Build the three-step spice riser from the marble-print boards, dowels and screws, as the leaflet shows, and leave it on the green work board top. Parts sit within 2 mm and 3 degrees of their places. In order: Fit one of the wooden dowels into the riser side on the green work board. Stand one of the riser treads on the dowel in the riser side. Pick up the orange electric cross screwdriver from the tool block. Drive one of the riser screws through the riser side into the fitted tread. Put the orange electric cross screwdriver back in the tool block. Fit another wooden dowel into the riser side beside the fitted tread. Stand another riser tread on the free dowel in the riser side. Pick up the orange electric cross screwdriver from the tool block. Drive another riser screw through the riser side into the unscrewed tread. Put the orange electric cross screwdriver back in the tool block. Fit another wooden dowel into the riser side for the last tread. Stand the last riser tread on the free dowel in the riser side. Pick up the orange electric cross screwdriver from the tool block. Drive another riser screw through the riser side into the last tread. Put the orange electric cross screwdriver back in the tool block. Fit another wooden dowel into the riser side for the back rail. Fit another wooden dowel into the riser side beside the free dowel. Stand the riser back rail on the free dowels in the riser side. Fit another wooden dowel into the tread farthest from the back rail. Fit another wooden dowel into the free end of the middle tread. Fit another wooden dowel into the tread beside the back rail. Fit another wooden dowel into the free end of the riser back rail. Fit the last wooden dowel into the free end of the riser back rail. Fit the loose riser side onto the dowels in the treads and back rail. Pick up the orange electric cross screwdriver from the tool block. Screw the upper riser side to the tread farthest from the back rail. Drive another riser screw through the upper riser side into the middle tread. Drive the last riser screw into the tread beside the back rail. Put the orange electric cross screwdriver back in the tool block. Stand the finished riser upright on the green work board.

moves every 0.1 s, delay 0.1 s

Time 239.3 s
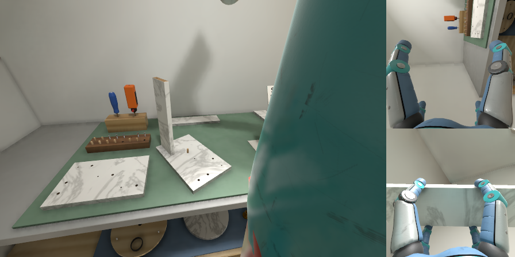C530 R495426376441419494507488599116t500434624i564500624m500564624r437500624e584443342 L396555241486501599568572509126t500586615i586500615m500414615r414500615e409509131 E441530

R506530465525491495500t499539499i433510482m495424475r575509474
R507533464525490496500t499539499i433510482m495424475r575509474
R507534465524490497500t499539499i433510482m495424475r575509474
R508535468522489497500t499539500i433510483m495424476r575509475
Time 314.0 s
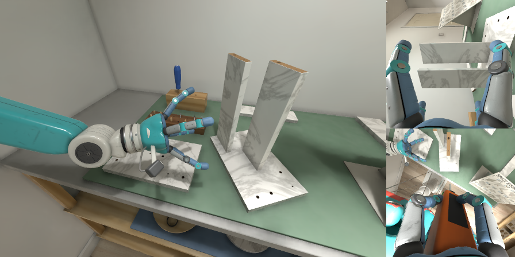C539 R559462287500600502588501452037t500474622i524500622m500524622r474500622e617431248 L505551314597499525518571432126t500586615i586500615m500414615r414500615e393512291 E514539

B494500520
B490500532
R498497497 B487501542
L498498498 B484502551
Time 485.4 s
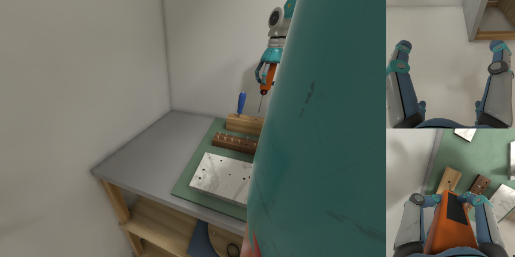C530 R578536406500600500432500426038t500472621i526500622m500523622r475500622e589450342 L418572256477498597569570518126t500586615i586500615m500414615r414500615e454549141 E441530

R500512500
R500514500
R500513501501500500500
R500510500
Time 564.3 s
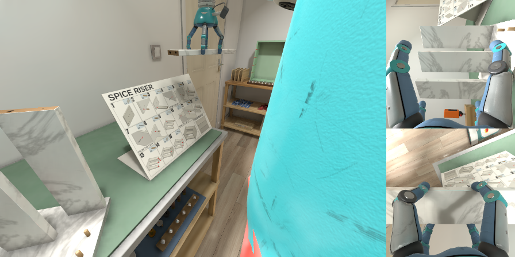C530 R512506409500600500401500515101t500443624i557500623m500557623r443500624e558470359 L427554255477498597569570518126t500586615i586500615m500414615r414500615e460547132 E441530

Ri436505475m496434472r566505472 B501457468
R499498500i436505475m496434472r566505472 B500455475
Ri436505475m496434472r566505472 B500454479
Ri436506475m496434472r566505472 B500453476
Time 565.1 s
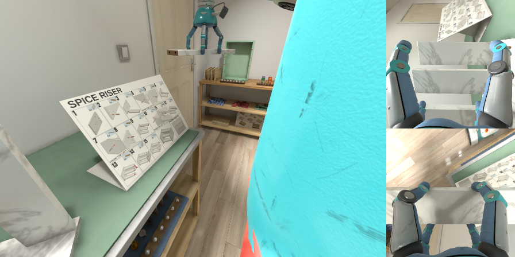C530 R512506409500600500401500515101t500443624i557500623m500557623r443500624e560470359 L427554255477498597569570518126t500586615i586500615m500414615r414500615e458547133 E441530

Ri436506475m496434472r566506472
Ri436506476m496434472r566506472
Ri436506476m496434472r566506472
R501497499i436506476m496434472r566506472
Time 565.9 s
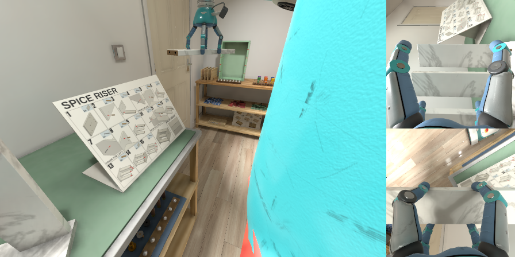C530 R511506409500600500401500515101t500443624i557500623m500557623r443500624e561470359 L427554255477498597569570518126t500586615i586500615m500414615r414500615e458547133 E441530

Ri436506476m496434472r566506472 E510502
Ri436506476m496434472r566506472 E532507
R495499499500499500500i437506476m496434472r566506472 L500500497500499500500 E562514
R489500503i437506476m496434472r566506472 E594522
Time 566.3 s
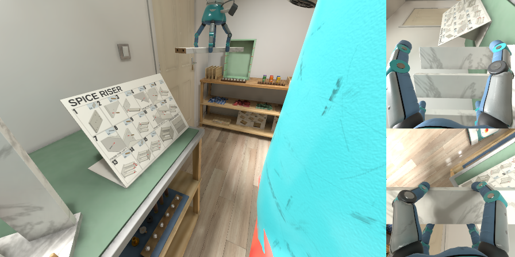C531 R524506408500600500402500522101t500443624i557500623m500557623r443500624e569470354 L429554260484497599570570513126t500586615i586500615m500414615r414500615e450547137 E445531

R496499502i437506476m496434472r566506472 E622529
R505497498i437506476m496434472r566506472 L503498500 E642534
R508496495i437506476m496434472r566506472 E652536
R504497496i437506476m496434472r566506472 L502498500500501500500 E652536
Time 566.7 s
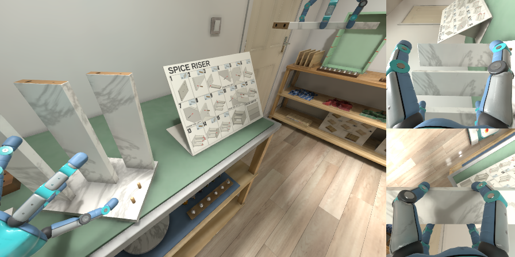C538 R610503373500600500426500567101t500443624i557500623m500557623r443500624e623467304 L455551292535497594568570477126t500586615i586500615m500414615r414500615e413544174 E475538

Ri437506476m496434472r566506472 E641533
R501499500500501500500i437506476m496434472r566506472 E621528
Ri437507476m496434472r566506472 E592521
Ri437507476m496434472r566506472 E557513
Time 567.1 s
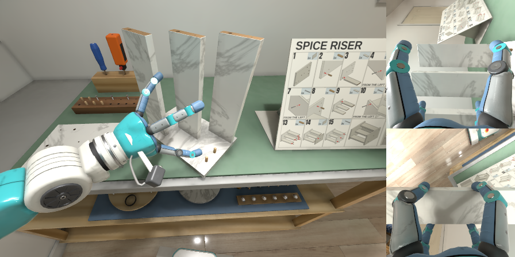C546 R673500287500600500477500597101t500443624i557500623m500557623r443500624e645464222 L499548307582497557543570442126t500586615i586500615m500414615r414500615e397541234 E509546

Ri437507476m496434472r566506472
Ri437507476m496434472r566506472
Rt500544492i437507476m496434472r566506472
Ri437507476m496434472r566506472
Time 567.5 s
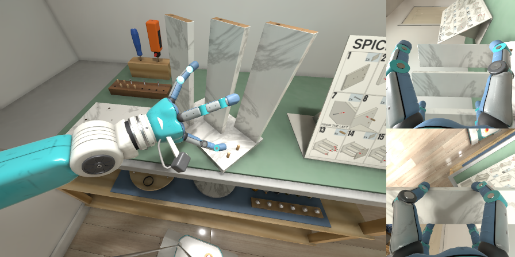C548 R680500262500600500491500600101t500443624i557500623m500557623r443500624e642464202 L510548307589497545534570437126t500586615i586500615m500414615r414500615e399541249 E517548

Ri437507476m496434472r566506472
Ri437507477m496434472r566506472
Ri437507477m495434472r566507472
R498497495498498498500i437507477m495435472r566507472 L494499499
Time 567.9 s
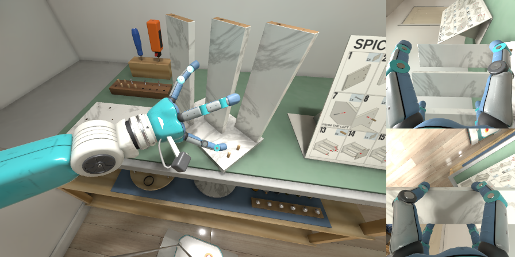C548 R680500262500600500491500600101t500442624i557500623m500557623r444500624e642464202 L510548307589497545534570437126t500586615i586500615m500414615r414500615e399541249 E517548

R496497489495496496500i437507477m495435472r566507472 L485499498
R493497479491493493500i437507477m495435472r566507472 L472499497
R489497471487490491500i437507477m495435472r566507472 L462499497
R481501470484487491500i437507477m495435472r566507472 L456499496
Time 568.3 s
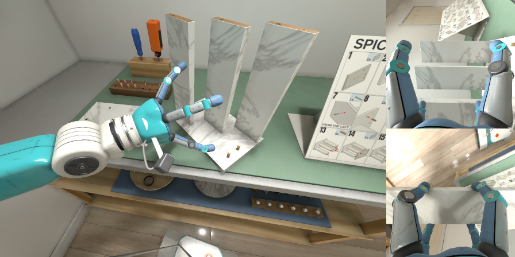C548 R678499255508599490484511598101t500442624i557500623m500557623r444500624e642462198 L501548307589498545534570437126t500586615i586500615m500414615r414500615e393538249 E517548

R474508474483485492500i437507477m495435472r566507472 L456499496
R468517483486483496500i437507477m495435472r566507472 L465499497
R462524492489481501500i437507477m495435472r566507472 L476499498
R460529504495482504500i437507477m495435472r566507472 L488498499
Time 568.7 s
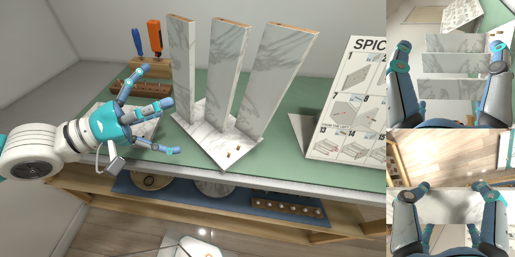C548 R666505245522594473463534587101t500442624i557500623m500557623r444500624e641456189 L485548305589498545534570437126t500586615i586500615m500414615r414500615e378528248 E517548

R460531515502484507500i437507477m495435472r566507472
R460530521506487509500i437507477m495435472r566507472
R462527522508489510500i437507477m495435472r566507472 L500499500
R461525523510490511500i437507477m495435472r566507472
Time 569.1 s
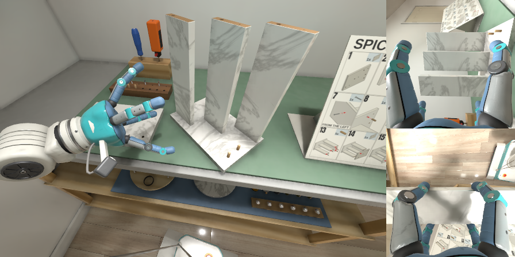C548 R649519252518596480441527576101t500442624i557500623m500557623r444500624e641461190 L483547305589497545534570437126t500586615i586500615m500414615r414500615e376526247 E517548

R458524524511491512500i437507477m495435472r566507472
R456522524512492513500i437507477m495435472r566507472
R454521524512493514500i438508477m495435472r566507472
R453519521511494514500i438508477m495435472r566507472
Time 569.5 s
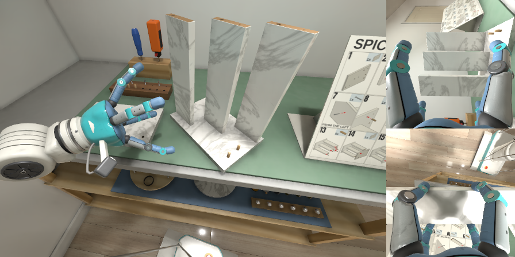C548 R630530263501600498429502570101t500442624i557500623m500557623r444500624e642470192 L483548305589497545534570437126t500586615i586500615m500414615r414500615e376526247 E517548

R451518520511494515500i438508477m495435472r566507472
R450514518510495516500i438508477m495435472r566507472
R448512516509496516500i438508477m495435472r566507472
R449509514509497516500i438508477m495435472r566507472
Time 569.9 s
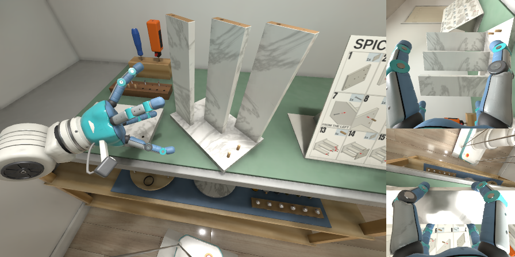C548 R608537272478597513426475563101t500442624i557500623m500557623r444500624e641482195 L483548305589497545534570437126t500586615i586500615m500414615r414500615e376526247 E517548

R450509512509497516500i438508477m495435472r566507472
R449507511508498517500i438508477m495435472r566507472
R447505511508499519500i438508477m495435472r566507472
R445502509507501520500t500543492i438508477m495435472r566507472
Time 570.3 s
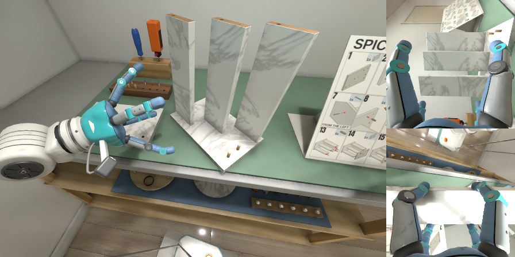C548 R585541278454586523433450555101t500442624i557500623m500557623r444500624e637495198 L483548305589497545534570437126t500586615i586500615m500414615r414500615e376526247 E517548

R444500508506501521500i438508477m495435472r566507472
R447498507505502521500i438508477m495435472r566507472
R448497506505503521500i438508477m495435472r566507472
R449496506504505522500i438508477m495435472r566507472
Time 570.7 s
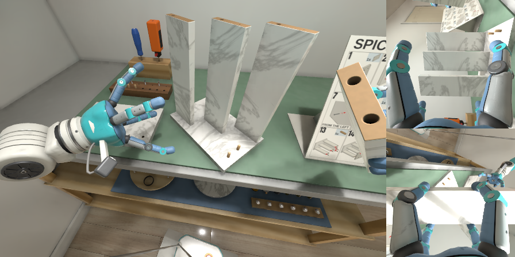C548 R560541282431565531455427551101t500442624i557500623m500557623r444500624e630510200 L483548305589497545534570437126t500586615i586500615m500414615r414500615e376526247 E517548

R448494507503507524500i438508477m495435472r566507472
R450493508502509525500i438508477m495435472r566508472
R455493509501511525500i438508477m495435472r566508472
R462494511500514524500i438508477m495435472r566508472e455535488
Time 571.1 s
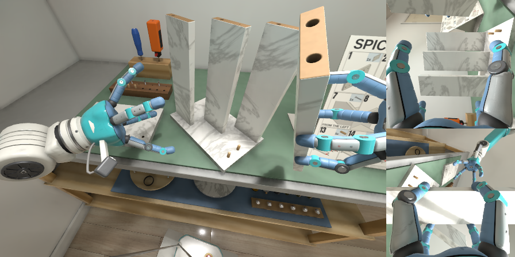C548 R538538286417536542489415551101t500442624i557500623m500557623r444500624e617526199 L483548305589497545534570437126t500586615i586500615m500414615r414500615e376526247 E517548

R468496513499516523500i438508477m495435472r566508472
R478500516498518521500i438508478m495435472r566508472
R488506518497519519500i438508478m495435472r566508472
R497511519497520515500i438508478m495435472r566508472
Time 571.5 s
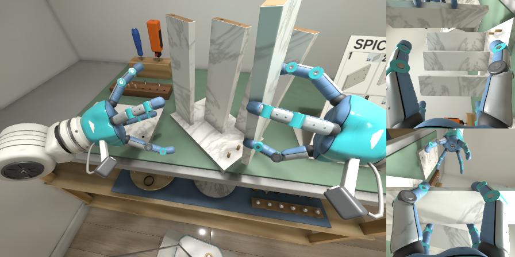C548 R526537293422509562531419550101t500442624i557500623m500557623r444500624e598539194 L483548305589497545534570437126t500586615i586500615m500414615r414500615e376526247 E517548

R503513519497519512500i438508478m495435472r566508472
R505510514497514508500i438508478m495435472r566508472
R504507510498510505500i438508478m495435472r566508472
R502503505i438508478m495435472r566508472
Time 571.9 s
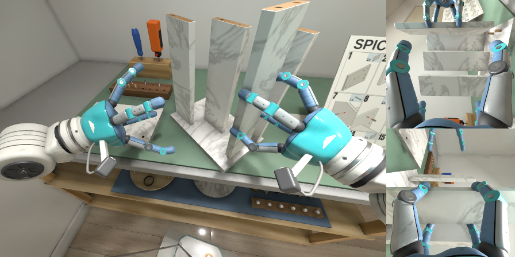C548 R528542301439501579555428543101t500442624i557500623m500557623r444500624e583545190 L483548305589497545534570437126t500586615i586500615m500414615r414500615e376526247 E517548

R500500501500502501500i438508478m495435472r566508472
Ri438509478m495435472r566508472
Ri438509478m494435472r566508472
Rt500543493i438509478m494435472r566508472
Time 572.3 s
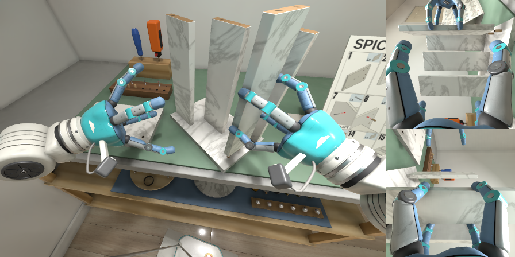C548 R528543302442500581558429541101t500442624i557500623m500557623r444500624e580545189 L483548305589497545534570437126t500586615i586500615m500414615r414500615e376526247 E517548

Ri438509478m494435472r566508472
Ri438509478m494435472r566508472
Ri438509478m494435472r565508472
R500499500i439509478m494435472r565508472
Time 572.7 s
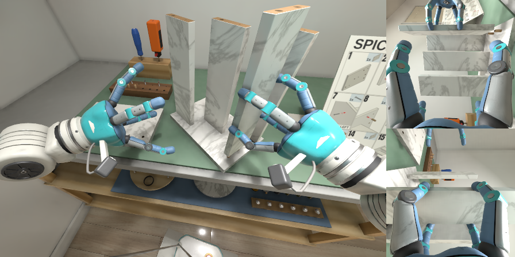C548 R528543302442500581557429541101t500442624i557500623m500557623r444500624e580545189 L483548305589497545534570437126t500586615i586500615m500414615r414500615e376526247 E517548

R500500501500499500500i439509478m494435472r565508472
R500501503i439509478m494435472r565508472
R500503504500499500500i439509478m494435472r565508472
R500505504500498500500i439509478m494435472r565508472
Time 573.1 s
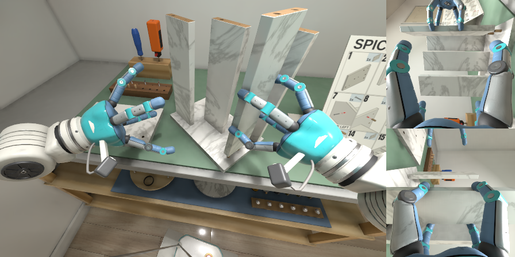C548 R528544303441500581557429542101t500442624i557500623m500557623r444500624e580545190 L483548305589497545534570437126t500586615i586500615m500414615r414500615e376526247 E517548

R500507502i439509478m494435472r565508472e507499505
R501507500i439509478m494435472r565508472e503499502
R501506500i439509478m494435472r565508472e499500499
R500505499i439509478m494435472r565508472e497501499
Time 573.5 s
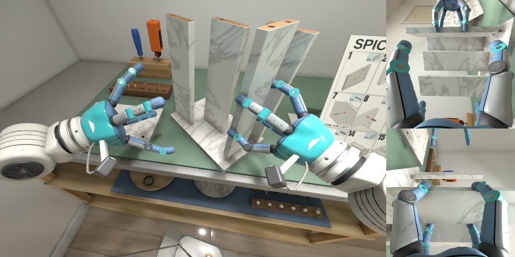C548 R528547304440500580556429543101t500442624i557500623m500557623r444500624e582545192 L483548305589497545534570437126t500586615i586500615m500414615r414500615e376526247 E517548

R500505499i439509478m494435472r565508472
R500505500i439509478m494435472r565508472 L500499500
Ri439509478m494435472r565508472
Ri439509478m494435472r565508472
